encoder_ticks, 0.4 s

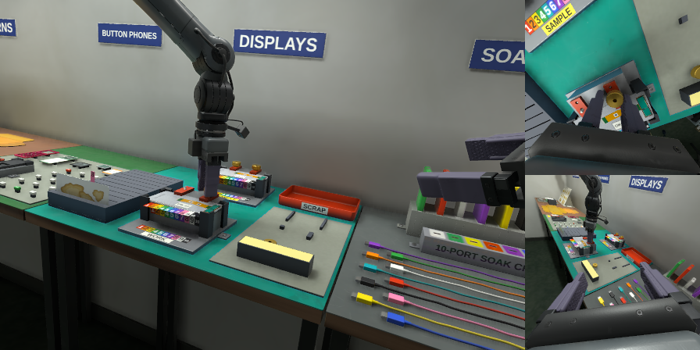R joints -66 48 -24 143 9 7 154, 173 -90 250, 69 68 -26, 72 -58 38, 94. L joints 81 56 -121 101 -54 -12 -90, 400 340 81, 0 0 -100, -68 -73 0, 33. Torso joints 593. Base. Camera -270 28 316, 93 26 -25, 29 -95 10
1295,2597,1769,3677,2151,2122,3799,94,2972,2681,677,3202,1437,1914,1027,33,593,0,0,2048

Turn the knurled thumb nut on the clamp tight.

1293,2599,1771,3678,2153,2123,3800,94,2966,2646,690,3195,1426,1912,1056,33,593,0,0,2048
